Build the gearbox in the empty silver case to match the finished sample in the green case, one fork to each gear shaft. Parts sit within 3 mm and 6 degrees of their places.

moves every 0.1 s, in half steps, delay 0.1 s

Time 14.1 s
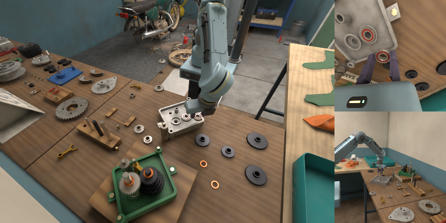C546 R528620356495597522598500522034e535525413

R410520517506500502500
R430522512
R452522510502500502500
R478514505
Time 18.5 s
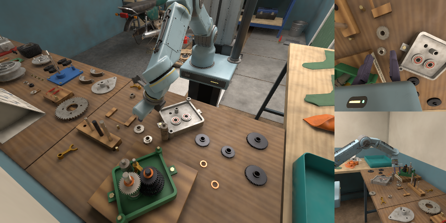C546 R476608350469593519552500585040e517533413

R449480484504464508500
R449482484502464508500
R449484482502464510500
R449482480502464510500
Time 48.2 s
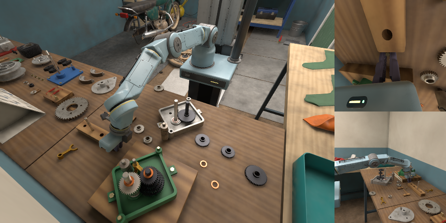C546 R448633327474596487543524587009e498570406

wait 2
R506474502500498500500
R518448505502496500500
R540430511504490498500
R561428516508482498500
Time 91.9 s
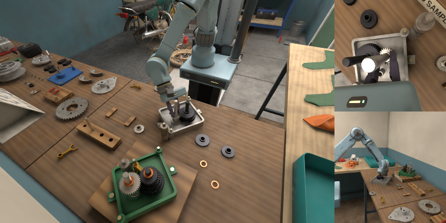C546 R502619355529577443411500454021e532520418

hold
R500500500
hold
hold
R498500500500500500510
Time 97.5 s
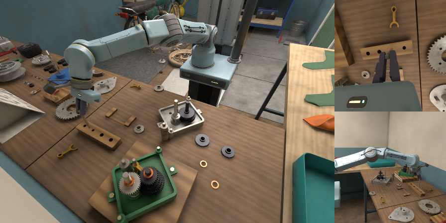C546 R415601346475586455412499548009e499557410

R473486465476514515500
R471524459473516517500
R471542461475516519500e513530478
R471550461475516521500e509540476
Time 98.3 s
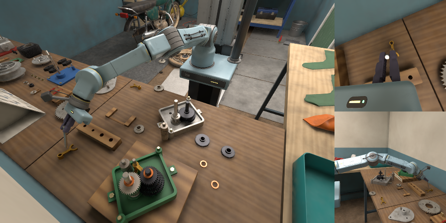C546 R404609332447560440424498565009e500566406

hold
R500500500
hold
R498500498
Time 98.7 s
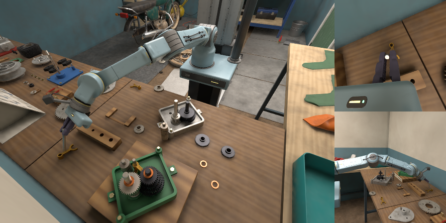C546 R403611331444556439426498567009e499569405

R490500490498500502500
R481500485496500504500
R484506487
R492508492
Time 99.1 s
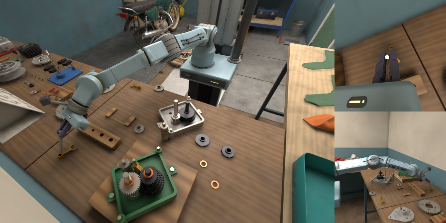C546 R400611328443554438426498567009e497573406

R496510494
R496512496
hold
hold
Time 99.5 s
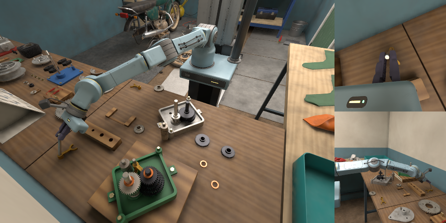C546 R399614327443554438426498567009e494578407

hold
hold
R504502500500500498500
R508502502498500494500
R512500500498498490500
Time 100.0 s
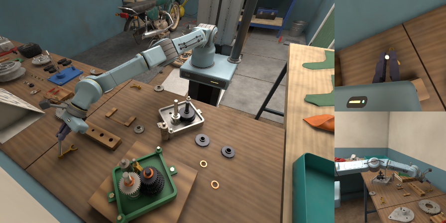C546 R399614327443554438426498567009e494577407

R516498499500498488500
R518500497502496488500
R522498493502496488500
R526498491502496486500
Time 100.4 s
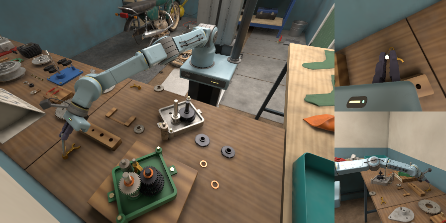C546 R403614327449558437425505566009e495575407

R532498489502494486500
R534498489504492488500
R536498489504492490500
R538498487504494490500
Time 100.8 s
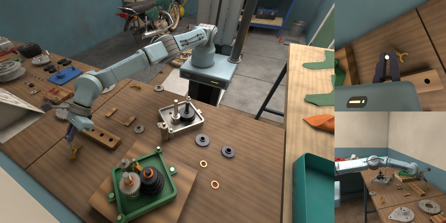C546 R409613325458564436423512562009e496574407

R538500485506494492500
R537498483508494494500
R538498485508494494500
R540498485506492494500
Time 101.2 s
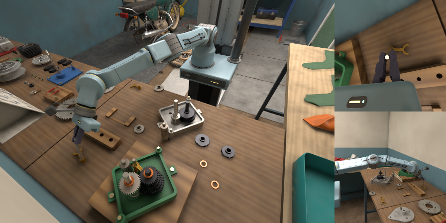C546 R416613322464569437421514560009e499572405

R542500485506492494500
R542500487508494496500
R542498487508494496500
R540498489508492494500
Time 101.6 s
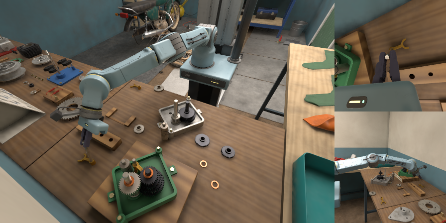C546 R426613318471574439418514556009e503570403

R538500491510492494500
R540500495512494496500
R542500497512494496500
R540498503514494494500
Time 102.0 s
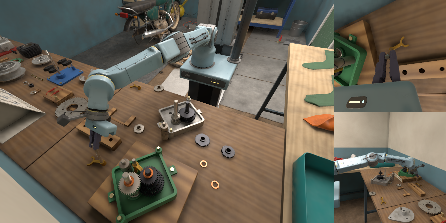C546 R435613316477579443416513552009e506569401

R536500507516494493500
R534500511516496493500
R530500515516496495500
R525498521514498498500e530488489
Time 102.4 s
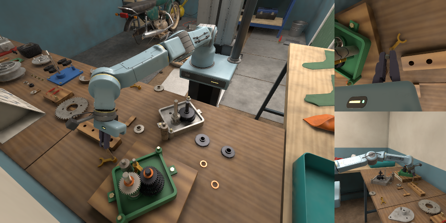C546 R443613317483586452414512550009e510567399

R523500523510498500500
R519500519506498502500
R513500516
R506500510
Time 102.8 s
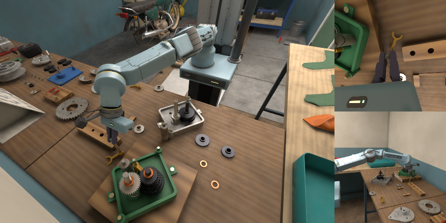C546 R448613322484590458413508549009e518563397

hold
hold
hold
R498498500500502502500
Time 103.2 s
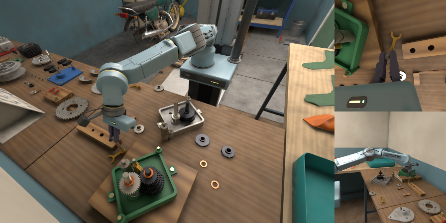C546 R449613323484590459413508549009e520562397

R498494498
R498490498
R498486500
R498480498
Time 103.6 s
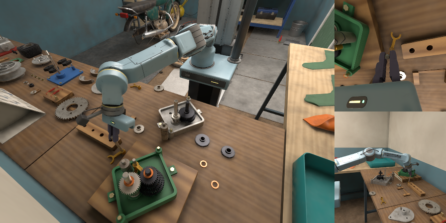C546 R449611323483590459414507550009e519562397

R500478498
hold
R500496500
hold
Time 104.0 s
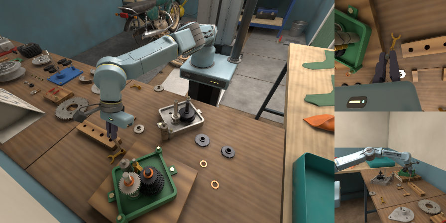C546 R449608323483590459414507550009e519560398

hold
R514480510500492500500
R529462523500484500500
R547458539500474502500
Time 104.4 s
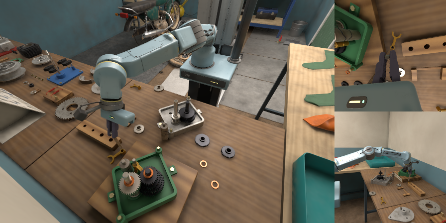C546 R451605324485589458412507546009e520558398

R558472550500468504500
R566480556500464502500
R568486558500462502500
R566490556498462502500
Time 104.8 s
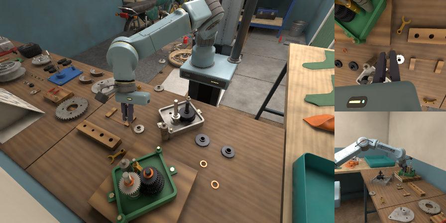C546 R464599335494589455403505523009e532540403

R568488556498464502500
R568488558500462502500
R566488556500462502500
R566488556498462502500e522446547
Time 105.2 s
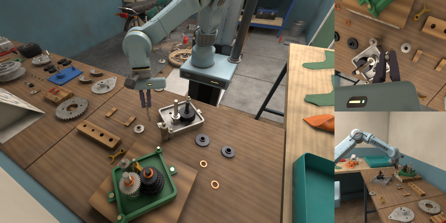C546 R479597348505588453400503495009e539524413

R566488558498464502500
R566490558498464500500
R566496558498462500500
R566510560498462500500
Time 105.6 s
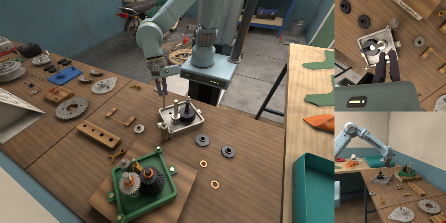C546 R493595360517587454406501467009e543513424

R562526554498466500500
R541540537498476500500
R521544517500488500500
R506528508
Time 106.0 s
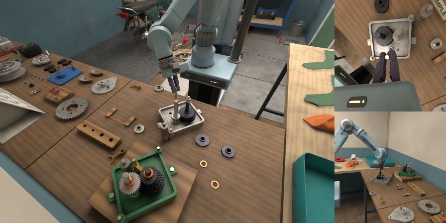C546 R505601370526587458415500448009e544507431

R500508502500498500500
hold
hold
R500506500
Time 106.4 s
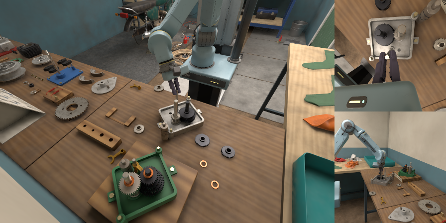C546 R505603370527587458416500446009e543508430

R500510500
R500512500
R500516500
R500536500
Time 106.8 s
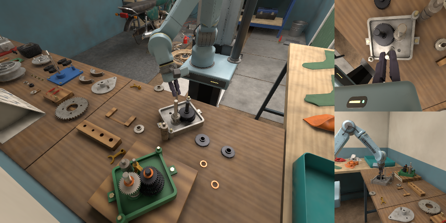C546 R505606370527587458416500446009e542509429

R500550500
R500540500
R500516500
hold
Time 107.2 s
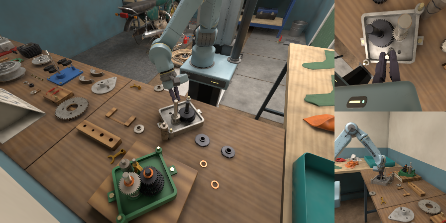C546 R505614370527587458416500446009e540513425

R500502500
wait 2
R500502500500500502510
R498502498500500502506
R498502498500500500500
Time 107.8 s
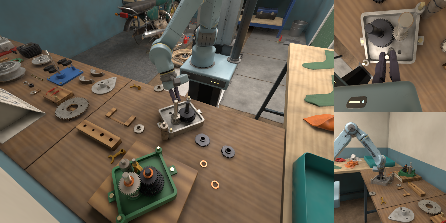C546 R505614370526587458416499446012e540513424

hold
hold
hold
hold
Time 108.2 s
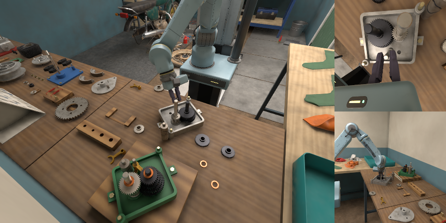C546 R505614370526587458416500446015e540513424

hold
hold
hold
R500472500500500500513
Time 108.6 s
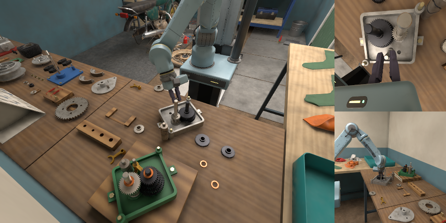C546 R505614370526587458416500446015e540513424

R500444500
R502420498
R508410488504504502500e535470537
R523434463510512506500
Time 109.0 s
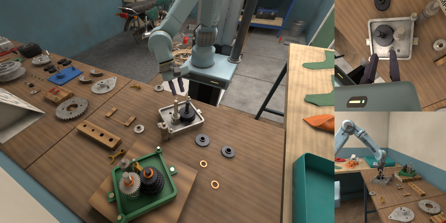C546 R505601369526587458415500447028e543508430

R540468437514518510500
R546508423518520509500
R546536425518520509500
R546552427518520507500
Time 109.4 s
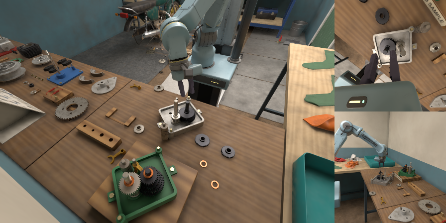C546 R513596356516593466409500458028e554510427

R546558431518520507500
R540566437518520507500
R538574441516516505500
R531584453512512504500
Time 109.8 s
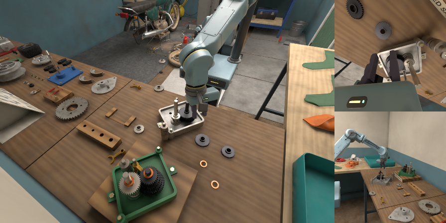C546 R523610341506597478404500472028e566525412

R523590465508510502500
R513578480504506502500
R504554492
R500528498
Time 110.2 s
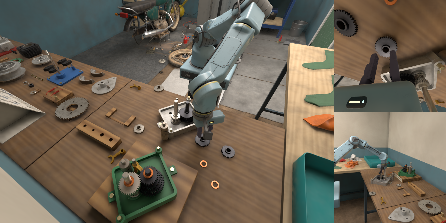C546 R527627334503599484402499478028e570540401

hold
hold
hold
R500504500
R500510500
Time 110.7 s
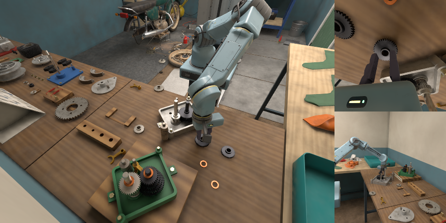C546 R527630334503599483402499478028e570542400

R500512500
R500512500
R500510500
R500508500
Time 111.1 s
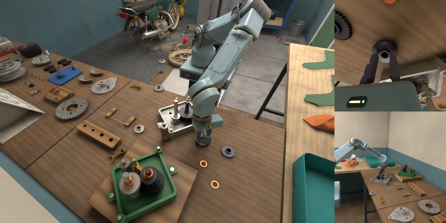C546 R527632334503598483402499478028e570543400

hold
R500502502
hold
R500500500
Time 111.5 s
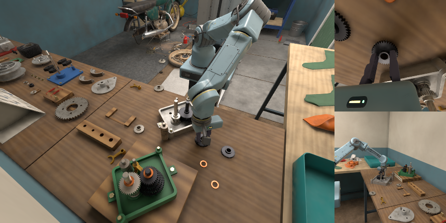C546 R527633334503599483402499478028e570544399

R500500500500502500472
hold
hold
hold
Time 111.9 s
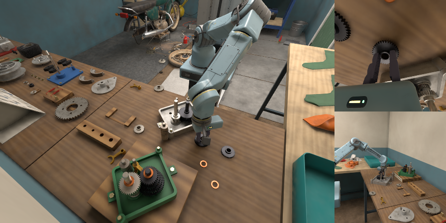C546 R527633334503599483402499479022e570544399

hold
hold
R500474500
R498444500e504478512
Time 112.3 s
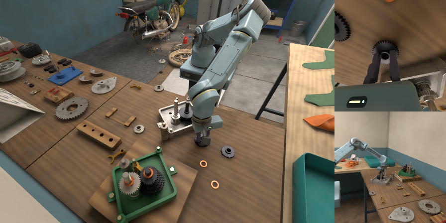C546 R527633334503599483402500479022e570544399

R498418502
R496404506
R493398518500498500500
R485406532
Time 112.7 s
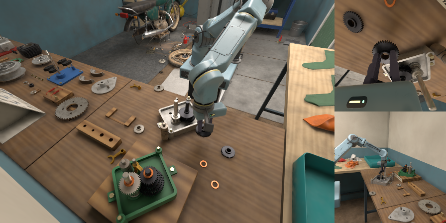C546 R526614335503598483402499479022e571536404

R474428553
R462454571500498500500
R457478583500496500500
R457498585502496498500
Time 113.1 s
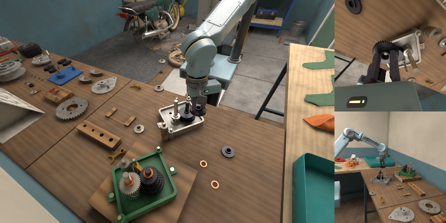C546 R520601348503598483403499477022e569523414

R466514567
R477520545
R491512520
R496504508
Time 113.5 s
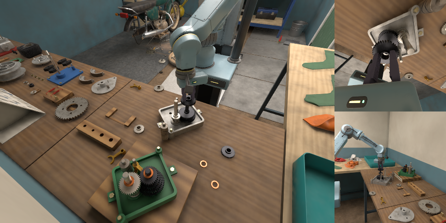C546 R513603361504599484403500475022e565516420

R500500502
hold
hold
R500502498
R502504498
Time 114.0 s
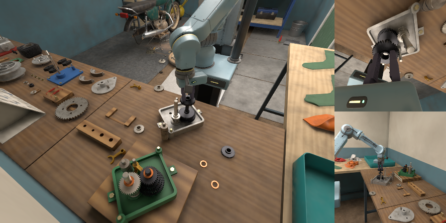C546 R513604362504599484403500476022e565516420

R502508498
R500510500
R500510500
R500508500
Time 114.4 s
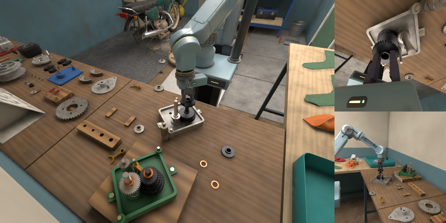C546 R513605361504599484403500475022e565517419

R500506500500498500500
hold
hold
hold
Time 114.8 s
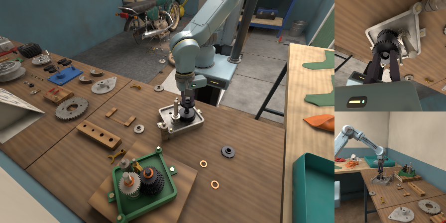C546 R513607361504599484403500475022e564518418

R500514500
R500530500
R500538500
R500536502
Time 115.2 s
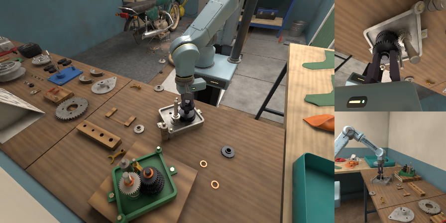C546 R513611361504599484403500475022e564519417

R500530502
R500522500
R500510500
hold
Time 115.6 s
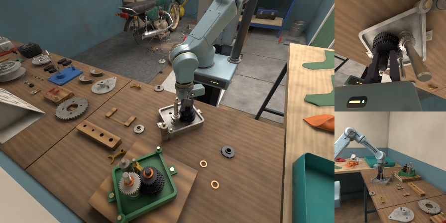C546 R513617361504599484403500475022e563522414

hold
R500500500500500500510
R498500500500500500506
hold
hold
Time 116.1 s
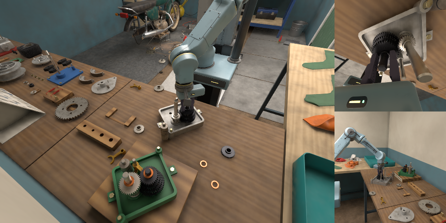C546 R513617362504599484403500475028e563522414

hold
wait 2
R500474500
R500444498
R496416498500502500500
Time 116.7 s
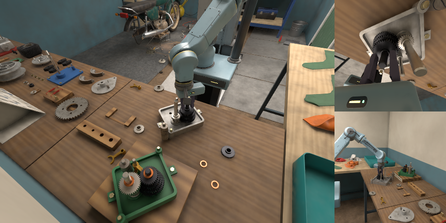C546 R513613361504599484403500475028e563521415

R486408492500506500500e503474528
R461422477496516498500e488494504
R437450460494526496500
R420488453494532496500
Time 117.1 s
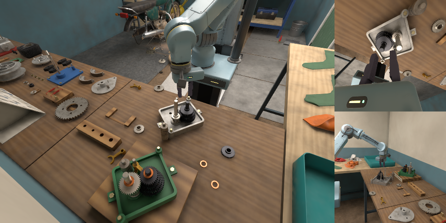C546 R507596358504598481401501483028e563516420

R414514449492536496500
R414530447490536498500
R414536447490534498500
R412536447490536498500
